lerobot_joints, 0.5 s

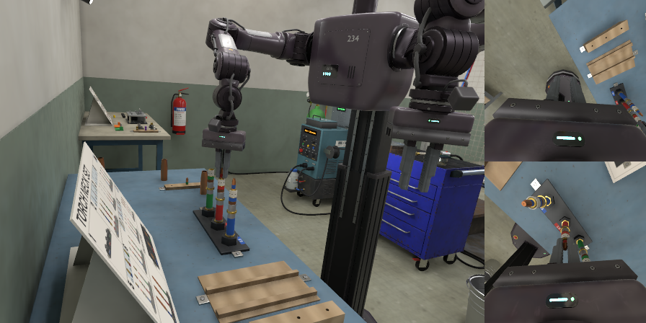R joints 95 21 -114 88 -68 4 -64, 495 -80 173, 0 0 -100, 66 -75 0, 8. L joints 120 70 -123 101 -84 9 -23, 449 400 286, 0 0 -100, 63 -78 0, 20. Torso joints 827. Base. Camera 1002 612 434, -62 -74 -25, -78 62 8
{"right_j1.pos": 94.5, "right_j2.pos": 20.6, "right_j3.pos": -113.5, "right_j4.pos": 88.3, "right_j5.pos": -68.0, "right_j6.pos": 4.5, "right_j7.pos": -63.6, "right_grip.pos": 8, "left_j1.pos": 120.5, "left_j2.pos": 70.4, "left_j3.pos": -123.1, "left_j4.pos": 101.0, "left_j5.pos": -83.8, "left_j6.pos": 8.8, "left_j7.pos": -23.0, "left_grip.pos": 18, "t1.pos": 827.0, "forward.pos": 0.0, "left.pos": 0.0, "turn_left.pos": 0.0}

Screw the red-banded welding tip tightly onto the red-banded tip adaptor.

{"right_j1.pos": 91.6, "right_j2.pos": 21.5, "right_j3.pos": -109.5, "right_j4.pos": 87.4, "right_j5.pos": -71.1, "right_j6.pos": 2.1, "right_j7.pos": 1.2, "right_grip.pos": 0, "left_j1.pos": 120.4, "left_j2.pos": 70.4, "left_j3.pos": -123.2, "left_j4.pos": 101.0, "left_j5.pos": -83.6, "left_j6.pos": 8.8, "left_j7.pos": -22.9, "left_grip.pos": 18, "t1.pos": 827.7, "forward.pos": 0.0, "left.pos": 0.0, "turn_left.pos": 0.0}
